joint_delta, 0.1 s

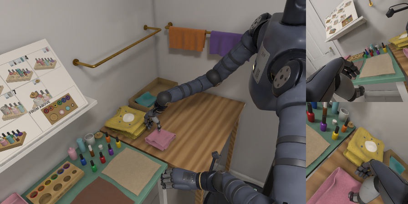R joints 33 11 -50 76 7 -81 67, 561 -79 64, -17 6 -98, 91 -36 -18, 50, tips 15 14 124, 21 79 125, 4 79 125, -12 80 122, -28 81 109. L joints 21 66 -86 114 -57 -53 134, 415 253 101, 50 -22 -84, -86 -7 -50, 34, tips 15 -22 124, 21 -71 125, 4 -71 125, -12 -72 122, -28 -74 109. Torso joints 850. Base. Camera 315 762 858, 22 -79 -58, -97 -21 -8

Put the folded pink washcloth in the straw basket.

R502496503484507509494492t501505500i500497500m500498500r500497500l500497500 L500500500500500500500501t500500500i500500500m500500500r500500500l500500500 B500500500
